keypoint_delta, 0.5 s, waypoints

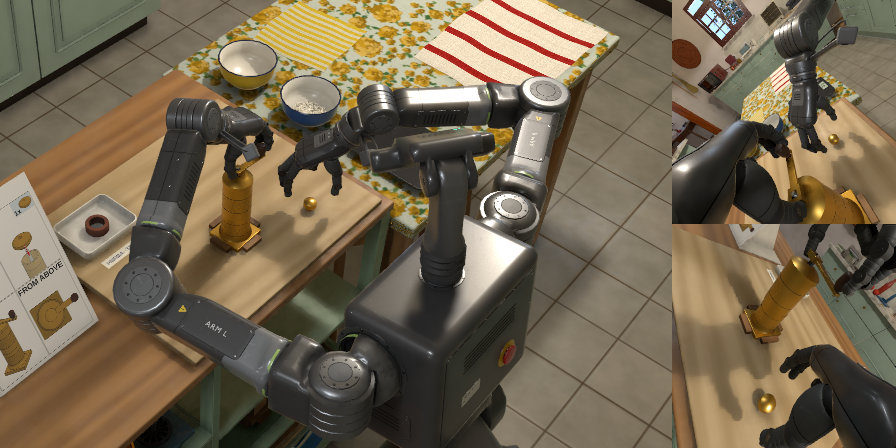R 95 1503 1527, 0 100 1, -100 0 -4, 73, tips 15 2 125, 24 91 126, 6 91 126, -10 40 66, -22 39 59. L -30 1378 1465, 7 99 15, -58 16 -80, 68, tips 15 -6 124, 25 -94 126, 6 -85 125, -10 -43 56, -22 -42 51. Base. Camera 1571, 7 72 69, 100 -9 0

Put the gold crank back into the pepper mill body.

R500500500495500500504501501t500500500i500500500m500500500r500500500l500500500 L506500498499497515483503491t502485500i496512500m502504499r500500500l501501500 B500500500
